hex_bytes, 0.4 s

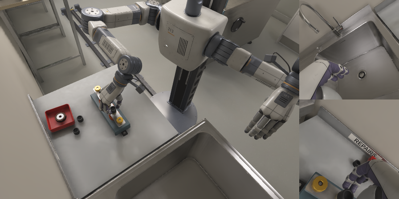R -123 722 462, 0 100 0, -82 1 -58, 26, tips 15 25 124, 23 65 125, 6 66 125, -10 43 56, -22 42 51. L 394 562 330, 0 100 0, 67 0 74, 96, tips 15 12 123, 21 -106 124, 4 -106 125, -13 -107 122, -28 -104 102. Base. Camera 1673, 4 81 58, 100 -5 0

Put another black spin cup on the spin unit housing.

7AC95C69180080080097B7FF7E58017FE84680180D8488018027EA8568077DF84B800800800800800800000800800800800800800800800800800800800800800800800800800
